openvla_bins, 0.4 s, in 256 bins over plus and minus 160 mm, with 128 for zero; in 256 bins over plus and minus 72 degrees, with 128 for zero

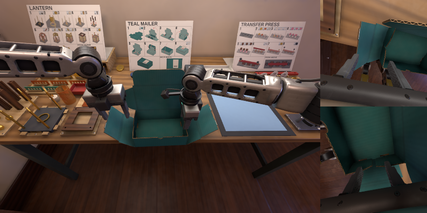R 101 57 538, 0 67 75, -5 -74 67, 52. L -158 31 471, 8 66 75, 100 -8 -3, 69. Base. Head 3 48. Camera 1337, 0 -67 -74

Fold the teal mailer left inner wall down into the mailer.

128 128 128 128 128 128 123 57 139 136 128 133 124 161 128 128 128 128 128
